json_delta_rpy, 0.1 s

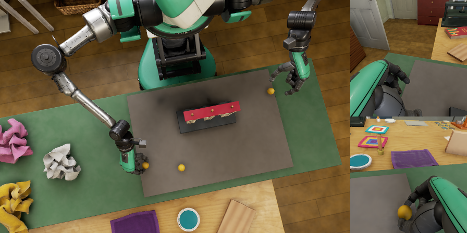R 641 -256 832, 26 43 -86, 87 -50 1, 14, tips 15 25 124, 16 64 126, 6 44 67, -10 41 58, -21 40 53. L 453 284 1042, 30 -42 -86, -81 -58 0, 35, tips 15 -12 124, 15 -81 125, 7 -44 74, -10 -40 66, -21 -39 59. Base. Camera 602 -119 1865, -13 3 -99, 19 98 0

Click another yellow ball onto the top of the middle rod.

{"right": {"position": {"x": -3.4, "y": 4.5, "z": 14.1}, "grip": 0.00}, "left": {"position": {"x": -2.7, "y": 6.3, "z": -12.3}, "rotation": {"roll": 0.0, "pitch": 0.0, "yaw": -1.5}, "grip": 0.32, "thumb": {"thumb_x": 0.0, "thumb_y": -5.7, "thumb_z": 0.0}, "index": {"index_x": 0.0, "index_y": 6.0, "index_z": 0.0}, "middle": {"middle_x": 1.0, "middle_y": 0.0, "middle_z": -1.1}, "ring": {"ring_x": 0.0, "ring_y": -1.0, "ring_z": -1.1}, "little": {"little_x": 0.0, "little_y": 0.1, "little_z": -1.0}}}
